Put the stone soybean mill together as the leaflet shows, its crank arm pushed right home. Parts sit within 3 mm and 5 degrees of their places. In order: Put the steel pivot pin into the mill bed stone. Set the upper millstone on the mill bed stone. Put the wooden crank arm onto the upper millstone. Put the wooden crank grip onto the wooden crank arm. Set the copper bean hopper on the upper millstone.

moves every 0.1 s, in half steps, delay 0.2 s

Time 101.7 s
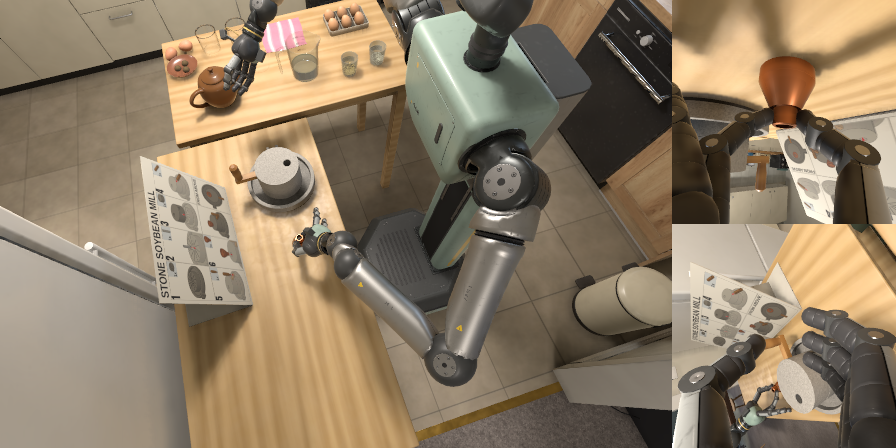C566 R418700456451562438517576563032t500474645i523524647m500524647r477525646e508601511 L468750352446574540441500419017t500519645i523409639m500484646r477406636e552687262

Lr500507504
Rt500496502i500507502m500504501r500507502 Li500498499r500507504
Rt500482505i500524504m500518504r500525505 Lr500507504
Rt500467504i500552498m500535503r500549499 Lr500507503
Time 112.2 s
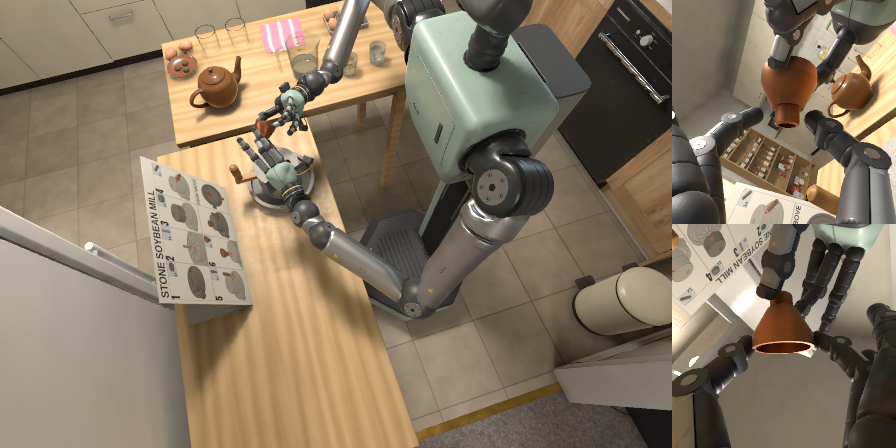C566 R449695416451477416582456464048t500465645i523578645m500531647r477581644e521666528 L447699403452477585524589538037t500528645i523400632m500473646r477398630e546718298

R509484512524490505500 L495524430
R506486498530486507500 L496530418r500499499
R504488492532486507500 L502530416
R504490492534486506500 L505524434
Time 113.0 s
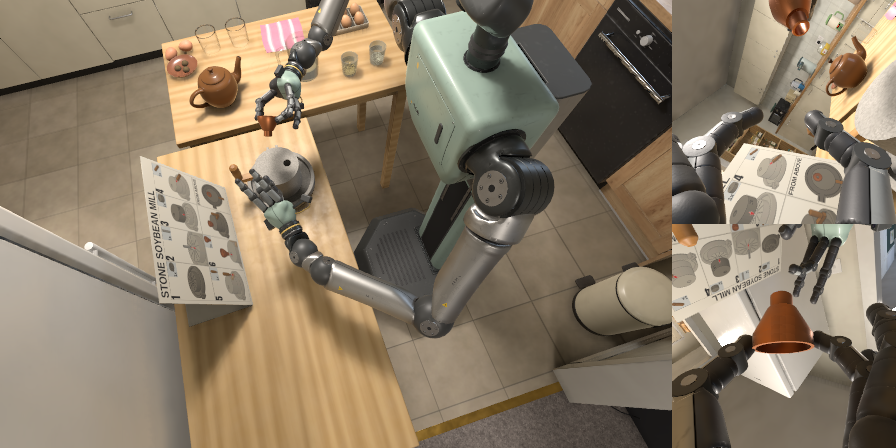C566 R451692418467509406591476466048t500465645i523577645m500531647r477581644e518635528 L445709378452477585524589538037t500528645i523398629m500473646r477399631e553714287

R508506490532482505500
R508510490532480505500
R508512490532480505500
R507514488530480505500
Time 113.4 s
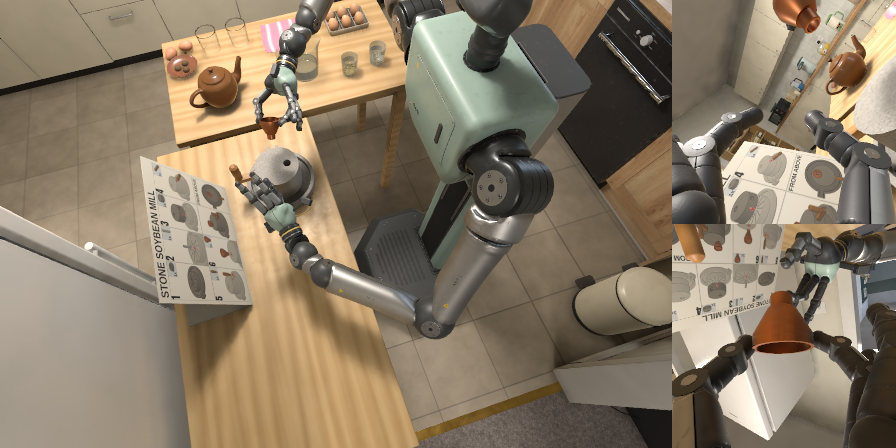C566 R452694416479531407596487475048t500465645i523577645m500531647r477581644e516627526 L446709378452477585524589538037t500528645i523398629m500473646r477399631e553715287

R509518488530480505500
R509522488530480505500e454456466
R509526488530480505500
R511528485530478505500
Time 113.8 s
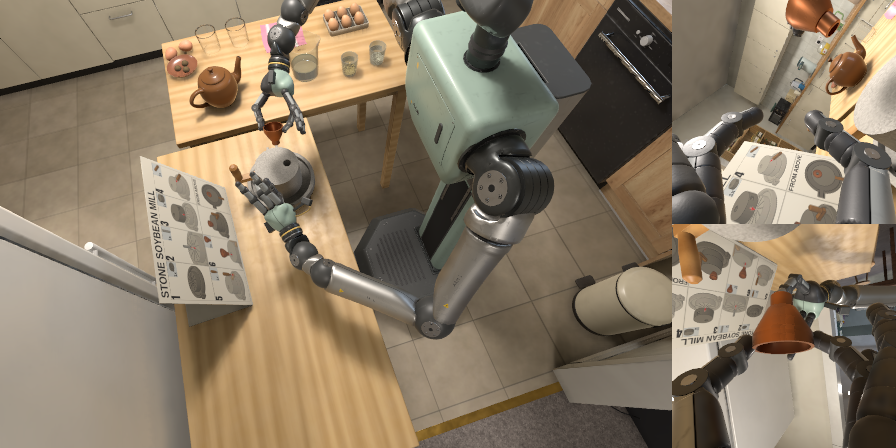C566 R454700414493553416599496489048t500465645i523577645m500531647r477581644e510622522 L446709378452477585524589538037t500528645i523398629m500473646r477399631e553714287

R513530485530478505500
R513540485528478505500
R511550487526480505500
R508552492518486503500
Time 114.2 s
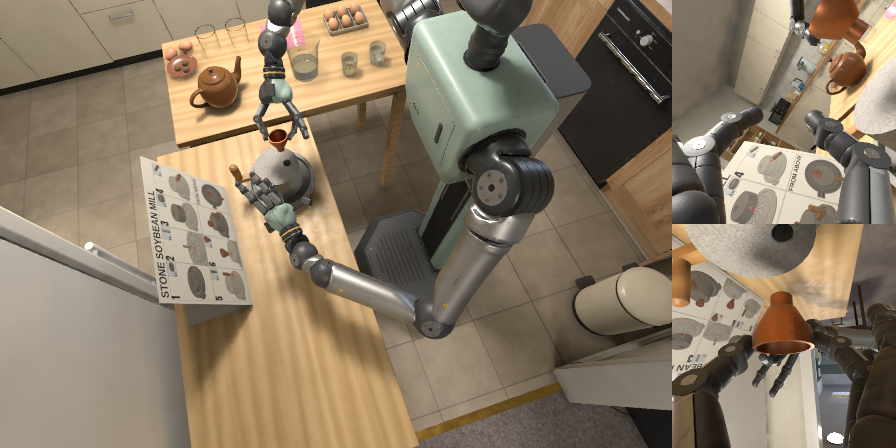C566 R456706412503569428600500504048t500465645i523577645m500531647r477581644e498610508 L446709378452477585524589538037t500528645i523398629m500473646r477399631e553714287

R504546496
R502528500
R504508502
hold
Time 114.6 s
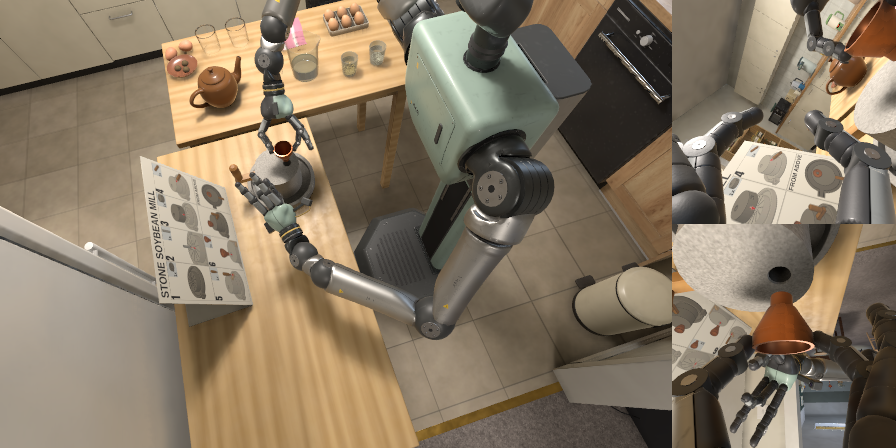C566 R457718411508576436599501512048t500465645i523577645m500531647r477581644e490610501 L445709378452477584524589538037t500528645i523398629m500473646r477399631e553714287

hold
R500506500
R500516502
R502516502
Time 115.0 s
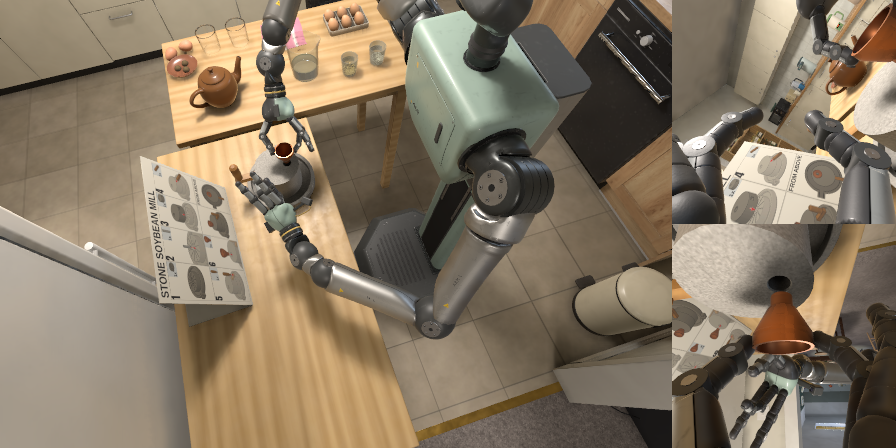C566 R457719411507576436599501512048t500465645i523577645m500531647r477581644e489610501 L446709378452477585524589538037t500528645i523398629m500473646r477399631e553714287

R502514502
R502512500
R502514500
R502516500
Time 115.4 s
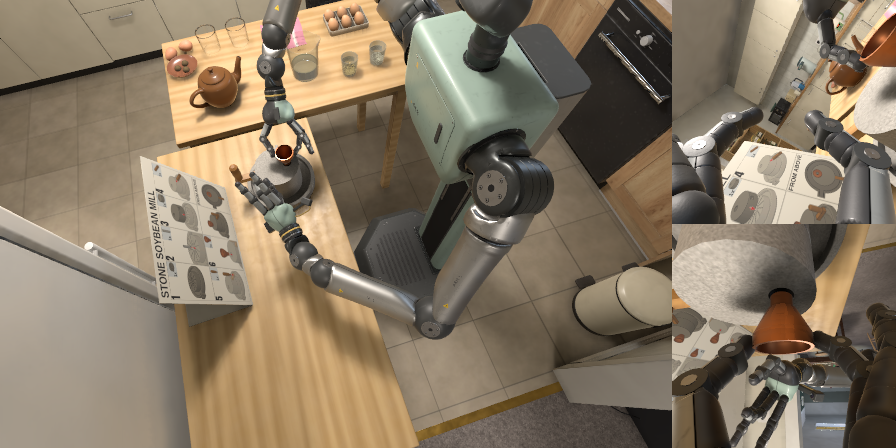C566 R457723411507576436599501512048t500465645i523577645m500531647r477581644e488612500 L446709378452477585524589538037t500528645i523398629m500473646r477399631e553714287

R502514500
R502508500
hold
hold
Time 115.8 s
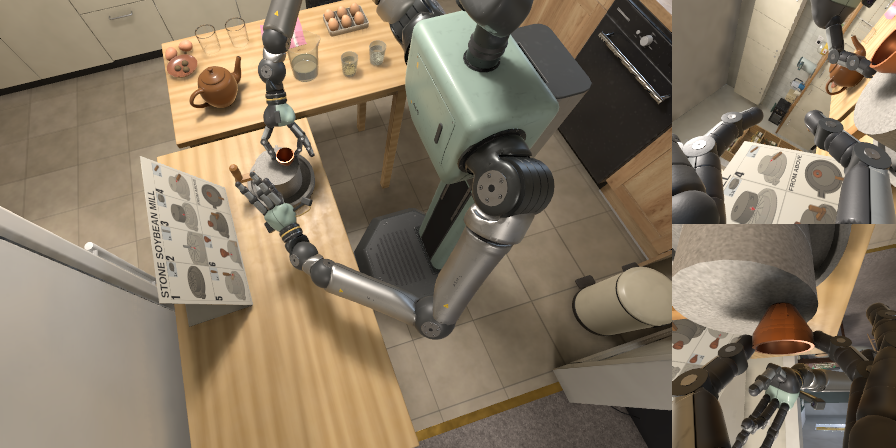C566 R457726411507576436599501512048t500465645i523577645m500531647r477581644e486614500 L446709378452477585524589538037t500528645i523398629m500473646r477399631e553714287

Rt500508498m500487497r500499500 L506488490
Rt500503499m500495499 L509478478
Rt500499500m500501500r500501500 L512468465
Rr500501500 L514462459
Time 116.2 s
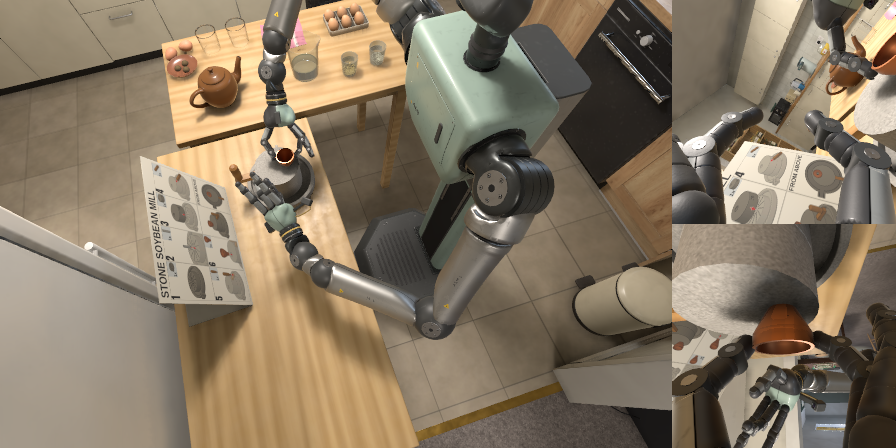C566 R457726411507576435599501512049t500465645i523577645m500531647r477579645e486614500 L446707376452477585524589538037t500528645i523398629m500473646r477399631e554713285

Rt500499500m500501500 L512468465
R504496500t500499500 L509478478
R502480504t500497500m500503500 L505488488
R501458512t500493500i500508496m500508500r500507496 L504494496
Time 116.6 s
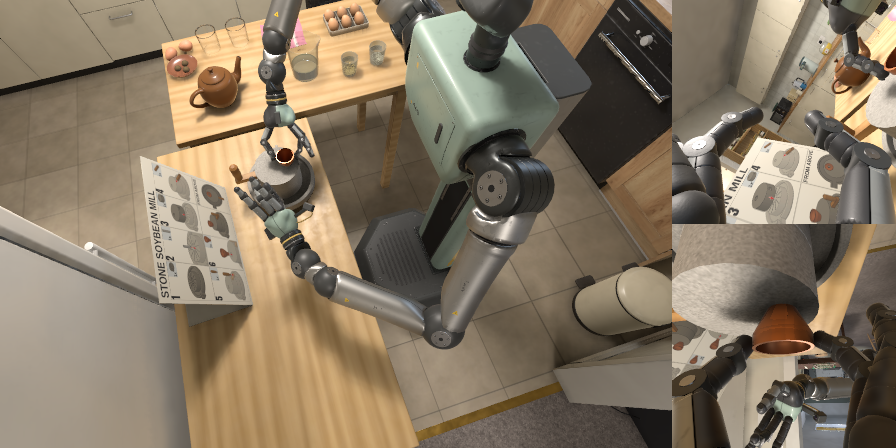C566 R457726411507576436599501512052t500463645i523577645m500533647r477581644e486614500 L448700369452477585524589538037t500528645i523398629m500473646r477399631e557711280

R501430524t500490500i500514493m500510500r500512493
R504414536t500493500i500514492m500508500r500513492
R506414554i500516490r500511493e572460535 L504498500
R509422570i500512491r500508494
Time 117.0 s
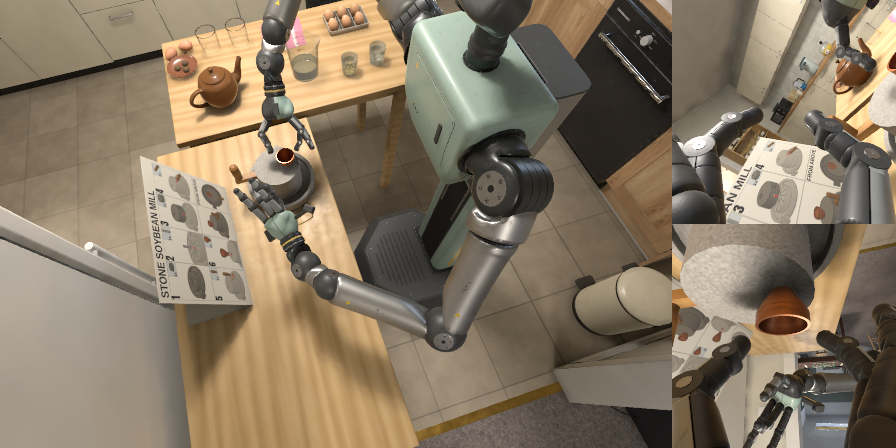C566 R457715415507576435599501512066t500457645i523587640m500541647r477589640e496608506 L448700368452477585524589538037t500528645i523398629m500473646r477399631e557710280

R509428576i500509493
R509434574r500504497
R507448558r500504496
R506464538i500501499r500504496
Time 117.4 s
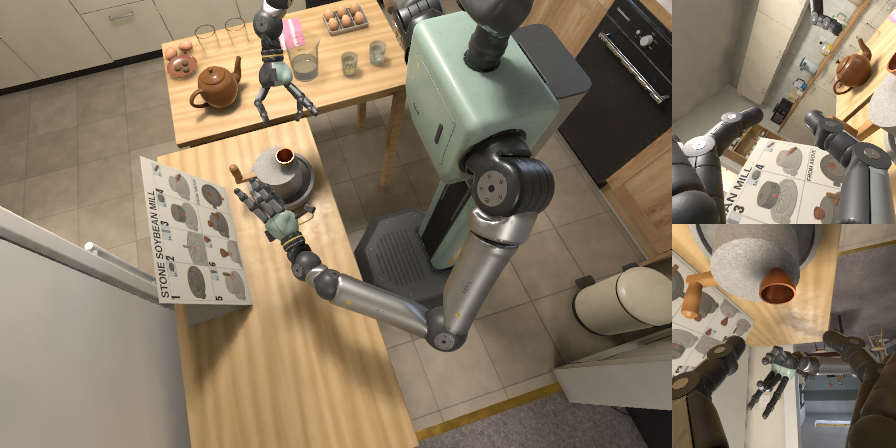C566 R458698430507576435599501512071t500455645i523601631m500543647r477598633e514602514 L449700368452477585524589538037t500528645i523398629m500473646r477399631e557711280

R503482518i500501499
R502492506502500500500
R502498500
hold
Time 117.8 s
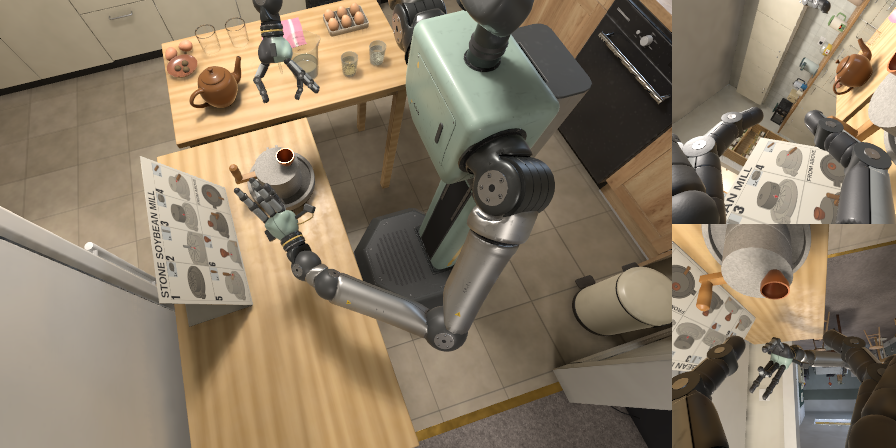C566 R458692437507576435599501512071t500455645i523602629m500543647r477598633e519600515 L449700368452477585524589538037t500528645i523398629m500473646r477399631e557711280

hold
hold
hold
hold
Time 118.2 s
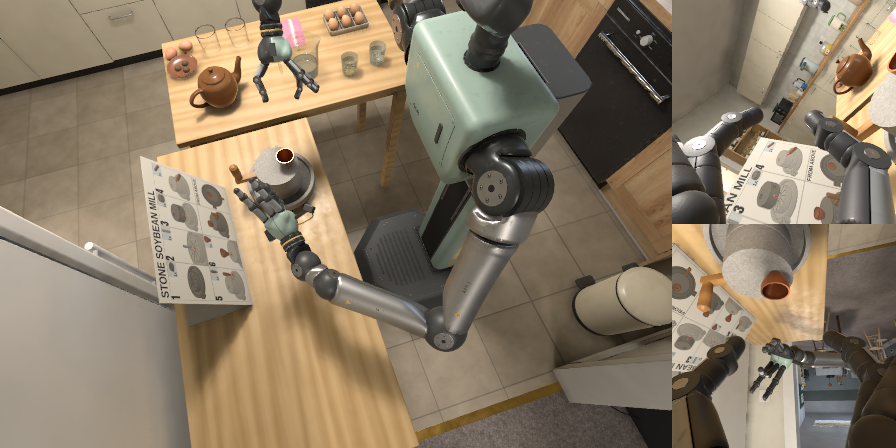C566 R458692437507576436599501512071t500455645i523602629m500543647r477598633e519599515 L448700368452477585524589538037t500528645i523398629m500473646r477399631e557711280

hold
hold
hold
hold
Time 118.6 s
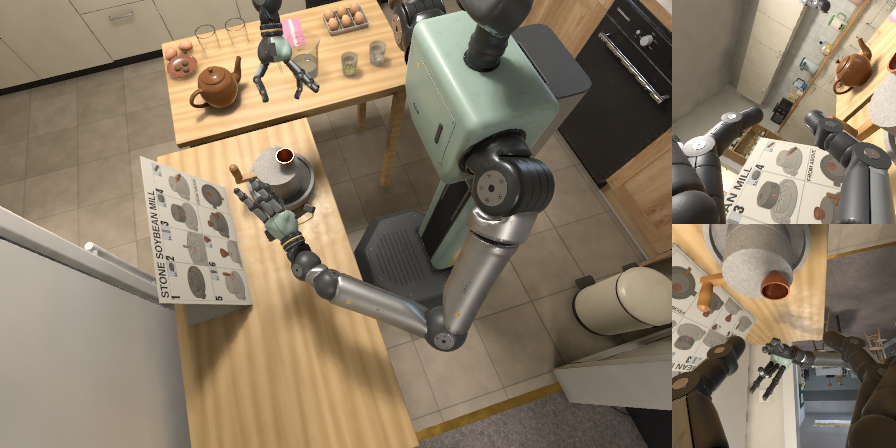C566 R458692437507576436599501512071t500455645i523602629m500543647r477598633e519599515 L448700368452477585524589538037t500528645i523398629m500473646r477399631e557711280

hold
hold
hold
hold
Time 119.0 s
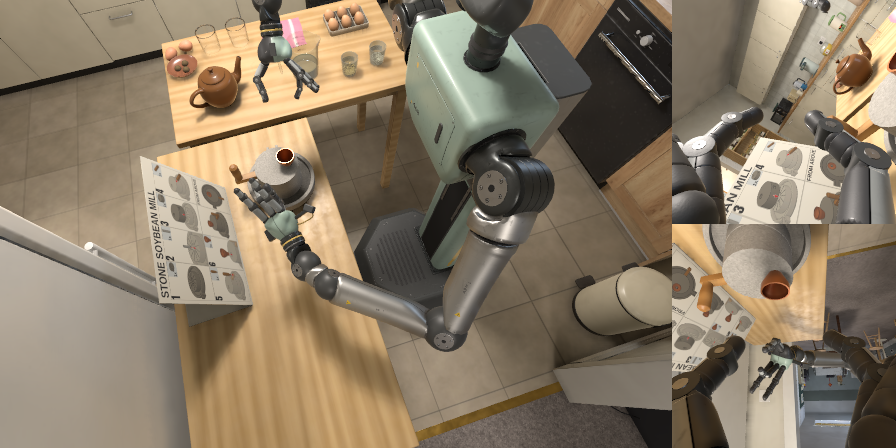C566 R458692437507576436599501512071t500455645i523602629m500543647r477598633e519599515 L448700368452477585524589538037t500528645i523398629m500473646r477399631e557711280

done
